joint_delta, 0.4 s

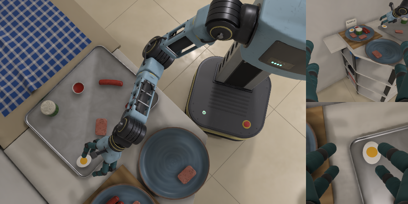R joints 8 36 6 102 6 -76 132, 544 -512 100, 55 -48 -68, -66 -75 -1, 54, tips 19 -35 131, 19 35 131, -19 35 131, -19 -35 131. L joints 12 39 12 132 -86 71 -116, 446 153 338, 47 -85 -25, -88 -47 -5, 112, tips 19 66 131, 19 -66 131, -19 -66 131, -19 66 131. Torso joints 635. Base. Camera 514 -318 1104, -22 -6 -97, -27 96 0

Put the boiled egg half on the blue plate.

R534531522408541540459500t500500500i500500500m500500500r500501500 L499500500500500500500500 B500500500
